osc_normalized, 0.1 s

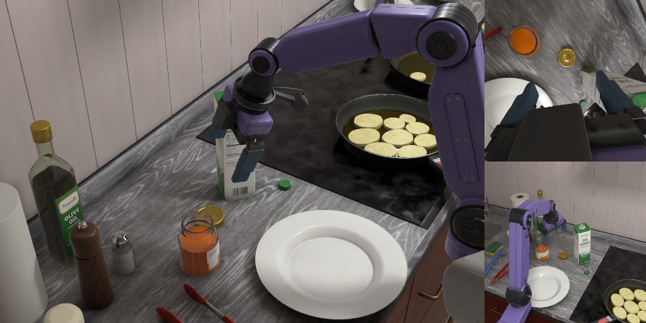R 553 86 1101, 32 5 -94, 82 -51 25, 94. Camera 12 833 1783, 45 -66 -60, -83 -56 -1

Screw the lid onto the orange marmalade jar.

[0.047, 0.001, -0.058, -0.085, 0.036, 0.290, -1.00]
